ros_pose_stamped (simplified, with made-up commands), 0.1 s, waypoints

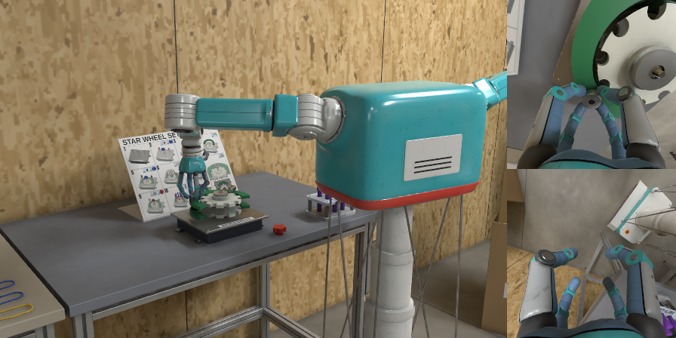R 280 -402 1002, 0 -1 -100, 20 98 -1, 56, tips 0 -35 123, 34 0 123, 0 35 123, -34 0 123. L 445 438 974, -1 0 -100, -10 -100 0, 26, tips 0 20 124, 20 0 123, 0 -20 124, -20 0 123. Base. Camera -1125 1016 1494, 86 -44 -25, -45 -89 0
right_pose: {position: {x: 0.2802, y: -0.4024, z: 1.0017}, orientation: {x: -0.100, y: -0.995, z: 0.005, w: 0.001}}
right_gripper: {position: 0.0559}
right_thumb: {thumb_x: 0.0000, thumb_y: -0.0348, thumb_z: 0.1234}
right_index: {index_x: 0.0345, index_y: 0.0000, index_z: 0.1231}
right_middle: {middle_x: 0.0000, middle_y: 0.0345, middle_z: 0.1231}
right_ring: {ring_x: -0.0344, ring_y: 0.0000, ring_z: 0.1235}
left_pose: {position: {x: 0.4452, y: 0.4380, z: 0.9738}, orientation: {x: 0.999, y: -0.048, z: -0.004, w: 0.001}}
left_gripper: {position: 0.0260}
left_thumb: {thumb_x: 0.0000, thumb_y: 0.0195, thumb_z: 0.1237}
left_index: {index_x: 0.0198, index_y: 0.0000, index_z: 0.1230}
left_middle: {middle_x: 0.0000, middle_y: -0.0199, middle_z: 0.1235}
left_ring: {ring_x: -0.0202, ring_y: 0.0000, ring_z: 0.1235}
base: {forward: 0.0000, left: 0.0000, turn_left: 0.000}

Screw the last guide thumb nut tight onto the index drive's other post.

right_pose: {position: {x: 0.2809, y: -0.4025, z: 1.0009}, orientation: {x: -0.104, y: -0.995, z: 0.005, w: 0.001}}
right_gripper: {position: 0.0554}
right_index: {index_x: 0.0346, index_y: 0.0000, index_z: 0.1231}
right_middle: {middle_x: 0.0000, middle_y: 0.0339, middle_z: 0.1232}
right_ring: {ring_x: -0.0343, ring_y: 0.0000, ring_z: 0.1235}
left_pose: {position: {x: 0.4458, y: 0.4384, z: 0.9739}, orientation: {x: 0.999, y: -0.047, z: -0.004, w: 0.001}}
left_gripper: {position: 0.0139}
left_thumb: {thumb_x: 0.0000, thumb_y: 0.0122, thumb_z: 0.1205}
left_index: {index_x: 0.0109, index_y: 0.0000, index_z: 0.1189}
left_middle: {middle_x: 0.0000, middle_y: -0.0097, middle_z: 0.1194}
left_ring: {ring_x: -0.0110, ring_y: 0.0000, ring_z: 0.1192}
base: {forward: -0.0001, left: 0.0000, turn_left: 0.000}
